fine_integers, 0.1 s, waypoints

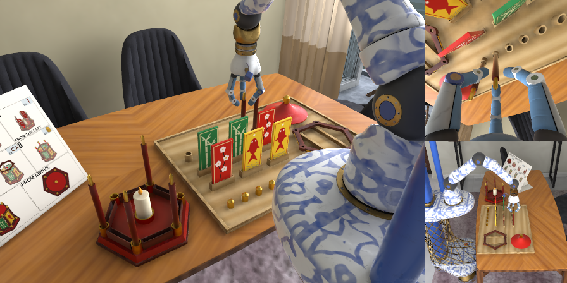R 568 -60 899, 1 0 -100, 87 50 0, 31, tips 0 -24 146, 20 12 147, -21 12 146. Base. Camera -162 483 1366, 71 -42 -57, -52 -86 -1
56761,-5953,89898,15664,27170,33,3148,0,-2384,14629,2030,1203,14652,-2073,1164,14637,0,0,0

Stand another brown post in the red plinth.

56747,-5992,88644,15489,27110,152,3148,0,-2239,14582,2064,1121,14653,-2021,1194,14633,-2,3,2
